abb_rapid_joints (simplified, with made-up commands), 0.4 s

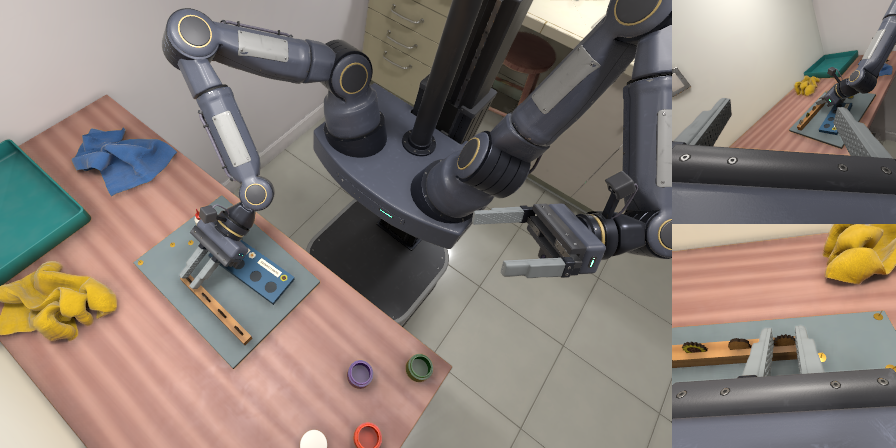R joints 22 59 39 113 25 -61 118, 607 -128 49, 88 -1 -47, -1 -100 1, 23. L joints 27 -18 -27 124 63 88 32, 313 292 349, 70 -72 -7, -67 -61 -44, 110. Torso joints 483. Base. Camera 681 280 841, -41 -30 -86, -66 75 5
T_ROB_R: MoveAbsJ [22.4,59.5,38.5,112.5,25.2,-60.7,117.6], v10, fine, tool0;
T_ROB_R: g_MoveTo 22.9;
T_ROB_L: MoveAbsJ [27.1,-18.0,-27.2,123.8,63.2,87.9,31.8], v10, fine, tool0;
T_ROB_L: g_MoveTo 110.0;
Set_torso [483.2];
Set_base [0.0,0.0,0.0];

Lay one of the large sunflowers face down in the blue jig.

T_ROB_R: MoveAbsJ [21.9,57.5,39.4,112.8,28.2,-59.7,116.4], v40, fine, tool0;
T_ROB_R: g_MoveTo 20.7;
Set_base [-0.2,-0.1,0.0];
